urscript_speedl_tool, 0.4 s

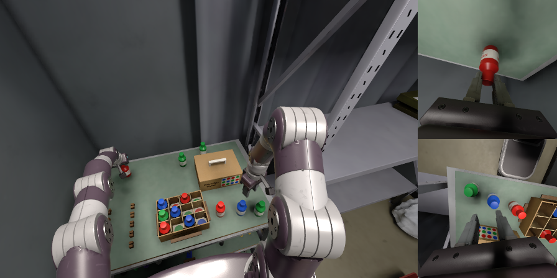R 175 681 398, 0 100 0, -81 0 -58, 38. L -475 769 611, -20 86 47, -92 0 -39, 26. Base. Camera 882, 0 69 73, 100 0 0

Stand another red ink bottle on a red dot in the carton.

speedl(in_tool([0.000, 0.000, 0.000, 0.00, 0.00, 0.00]), a=5) # right
rq_move(153) # right
speedl(in_tool([-0.030, -0.007, -0.072, 0.02, 0.00, 0.01]), a=5) # left
rq_move(198) # left
set_base([0.000, 0.000, 0.000])
